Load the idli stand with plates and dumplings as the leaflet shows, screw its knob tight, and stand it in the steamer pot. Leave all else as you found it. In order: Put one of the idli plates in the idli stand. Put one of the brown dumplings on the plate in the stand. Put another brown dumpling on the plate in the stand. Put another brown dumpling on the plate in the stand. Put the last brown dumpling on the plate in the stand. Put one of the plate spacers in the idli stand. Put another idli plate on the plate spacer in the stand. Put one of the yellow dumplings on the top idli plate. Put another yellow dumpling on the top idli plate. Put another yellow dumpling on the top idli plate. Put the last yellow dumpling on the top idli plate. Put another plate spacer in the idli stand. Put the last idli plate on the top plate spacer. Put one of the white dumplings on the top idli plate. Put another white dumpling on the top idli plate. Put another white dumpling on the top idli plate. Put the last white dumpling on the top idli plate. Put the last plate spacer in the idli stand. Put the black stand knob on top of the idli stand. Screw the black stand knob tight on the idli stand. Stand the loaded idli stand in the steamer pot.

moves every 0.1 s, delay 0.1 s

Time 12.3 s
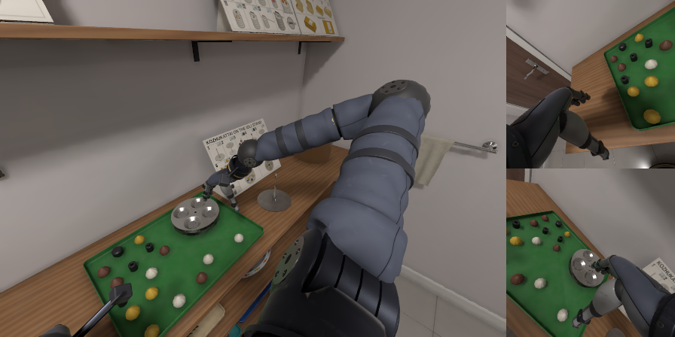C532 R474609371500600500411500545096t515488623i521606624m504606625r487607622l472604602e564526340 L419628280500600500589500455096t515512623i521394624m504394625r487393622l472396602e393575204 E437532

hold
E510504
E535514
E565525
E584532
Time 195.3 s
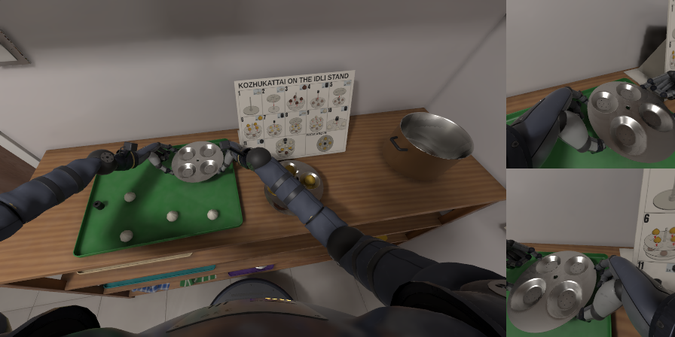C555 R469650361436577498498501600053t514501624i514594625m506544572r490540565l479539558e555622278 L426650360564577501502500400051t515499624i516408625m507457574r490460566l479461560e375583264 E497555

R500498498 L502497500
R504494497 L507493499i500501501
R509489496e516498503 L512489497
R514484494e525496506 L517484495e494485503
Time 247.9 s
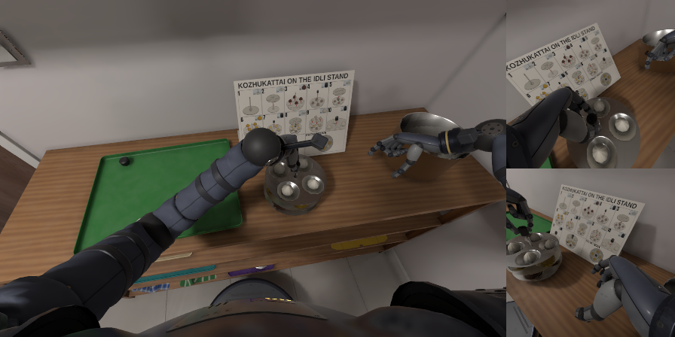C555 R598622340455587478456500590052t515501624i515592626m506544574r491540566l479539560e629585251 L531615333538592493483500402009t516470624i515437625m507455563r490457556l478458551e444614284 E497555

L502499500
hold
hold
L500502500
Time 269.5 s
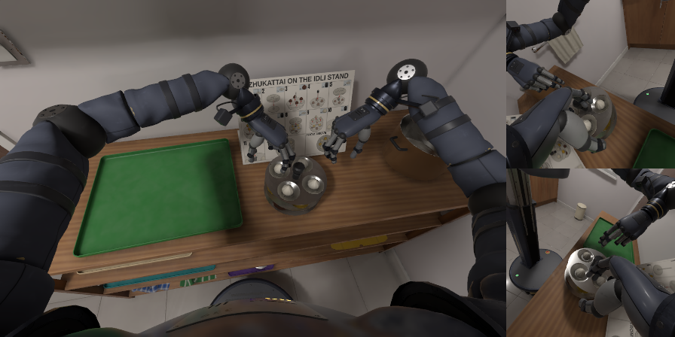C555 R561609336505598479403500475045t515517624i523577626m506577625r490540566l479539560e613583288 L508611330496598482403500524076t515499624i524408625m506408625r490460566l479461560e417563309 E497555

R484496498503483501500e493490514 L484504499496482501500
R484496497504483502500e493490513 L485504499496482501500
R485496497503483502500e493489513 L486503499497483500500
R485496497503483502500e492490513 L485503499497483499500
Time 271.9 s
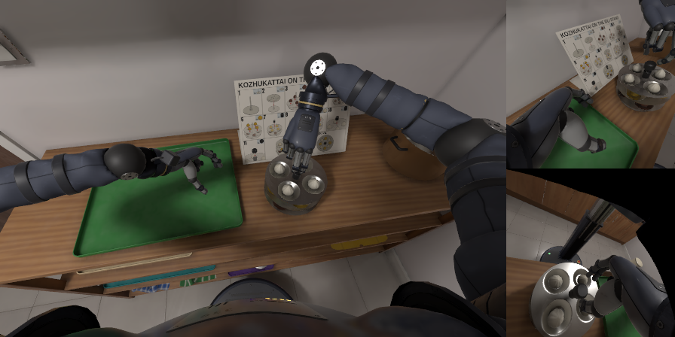C555 R533610333500600500468500405045t515517624i523577626m506577625r490540566l479539560e596568308 L468622326548587487473501404076t515499624i524408625m506408625r490460566l479461560e370565267 E497555

hold
hold
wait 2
L501500500
hold
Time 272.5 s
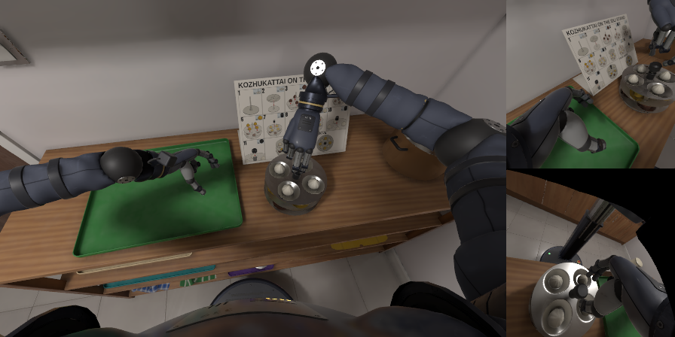C555 R533610333500600500468500405045t515517624i523577626m506577625r490540566l479539560e596568308 L467622326549586487475500403076t515499624i524408625m506408625r490460566l479461560e370565267 E497555

L501500500
hold
hold
hold
R500506500t500504500i500498500m500499500
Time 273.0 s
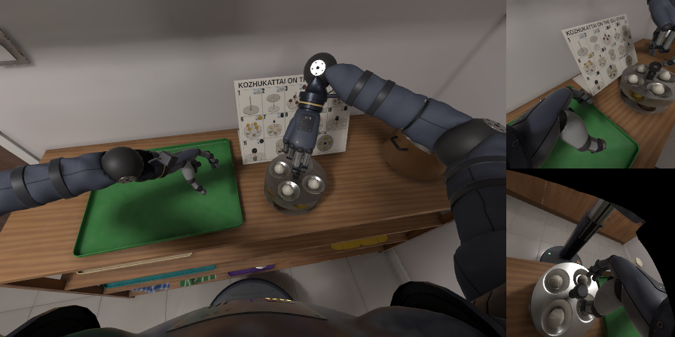C555 R533610333500600500468500405045t515517624i523577626m506577625r490540566l479539560e596568308 L468622326549586488475500403076t515499624i524408625m506408625r490460566l479461560e370565267 E497555

R500513500t501512498i500494499m500495499r500500498l500500499
R500515500t500504500i500498500m500499500r499500500l501500500
R501514500t501511498i500494499m500495499r500500498l500500498
R500511500t500496501i500501500m500500501r500500501l500500501
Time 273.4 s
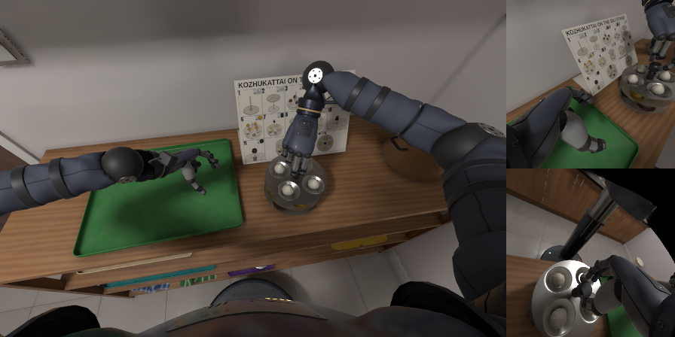C555 R533616333500600500468500405034t515524624i523572625m506574625r490540565l479539559e596570307 L468622326549586487475500403076t515499624i524408625m506408625r490460566l479461560e370565267 E497555

R500508499t500495501i500501500l500500501
hold
L500500499
hold
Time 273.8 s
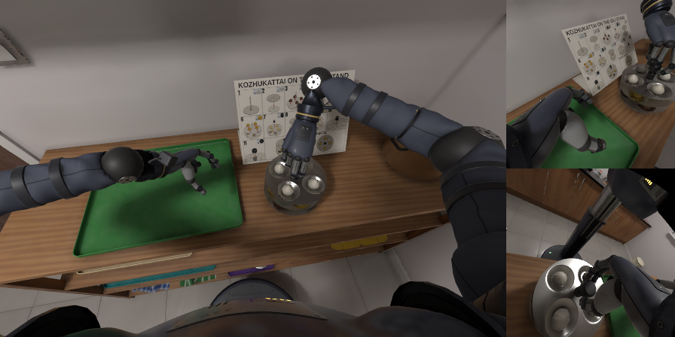C555 R533618332500600500468500405039t515520625i523573625m506574626r490540566l479539560e596571307 L468622326549586488475500403076t515499624i524408625m506408625r490460566l479461560e370565267 E497555

Rt500501500
Rt500505500i500496500m500495500
R500500501500501500500t500506500
R500500501500504500500t500506500i500496500m500494500
R500500500500509500500t500500499i500496500m500494500
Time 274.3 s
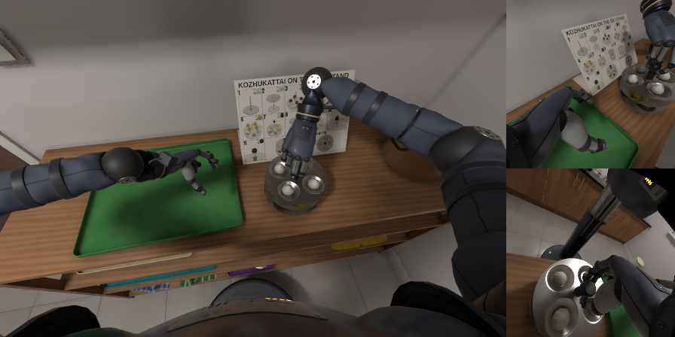C555 R533618333500600500467500406033t515523625i523570625m506570626r490540566l479539560e596571307 L468622326549586487475500403076t515499624i524408625m506408625r490460566l479461560e370565267 E497555

R500500499500516500500i500496500m500494499
R501500499500530500500t500505499i500499500m500499499e523500484
R501500500501544500500t501512498i500499499m500498498r500501498l500500498
R501500500500551501500t502518497i499497499m500495498r500500497l501500497
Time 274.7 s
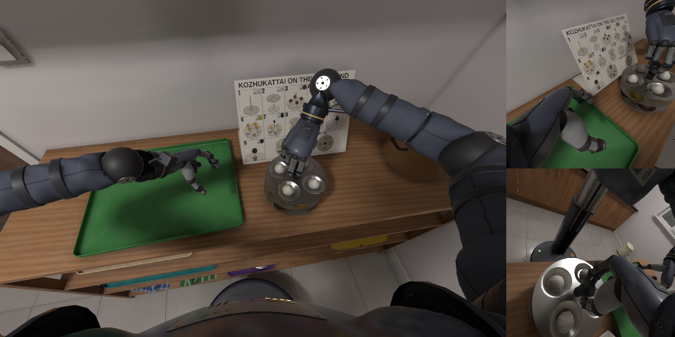C555 R533618333501600500442500418030t514522624i524567625m506567626r490540566l479539560e602572304 L468622326549586487475500403076t515499624i524408625m506408625r490460566l479461560e370565267 E497555

R501500499500552501500i499495499m500493498r500500497
R500499499500552501500i499494499r500500497l501501497e533493468
R499500499500551501500t503513497m500491497r500500497
R499500499500548501500r500500497l500500498
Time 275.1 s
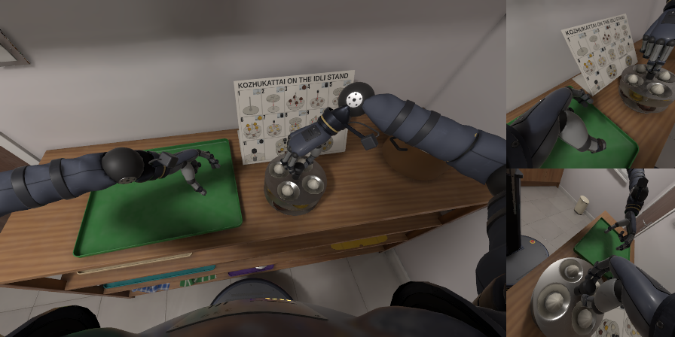C555 R533618333501600500402501483027t514526624i524568625m506568626r490540562l479539557e616571290 L468622326549586487475500403076t515499624i524408625m506408625r490460566l479461560e370565267 E497555

R499500499500544501500r500500497l500500498
R499500498500541500500
R499500498500541500500r500501497l500501498
R499500499500542500500
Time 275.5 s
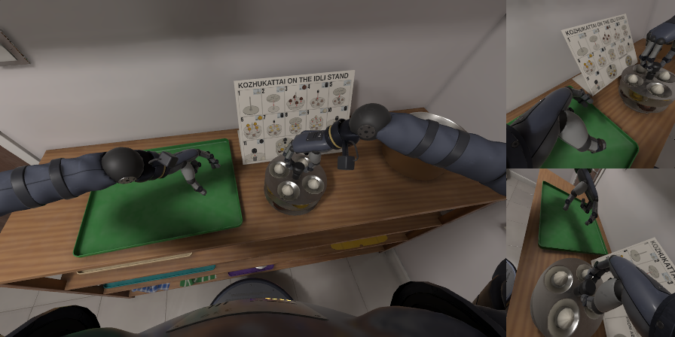C555 R533618333500600499417501555027t514526624i524568625m506568626r490540559l479540554e623569282 L468622326549586487475500403076t515499624i524408625m506408625r490460566l479461560e370565267 E497555

R499500499501544500500
R499500499501546500500t504514496r499501499l500501499
R499500499500549500500
R499500500500551500500
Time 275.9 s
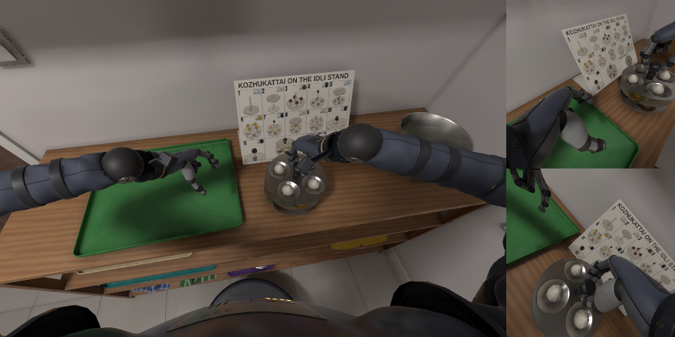C555 R533618333499600500470500595027t515526624i524568625m507568626r490541557l478541552e616577287 L468622326549586488475500403076t515499624i524408625m506408625r490460566l479461560e370565267 E497555

R499499500500550499500i499493498r500502499l500501499
R498499500500548499500e455521530
R497500499500542499500e465489535
R498499499500533499500e476456538
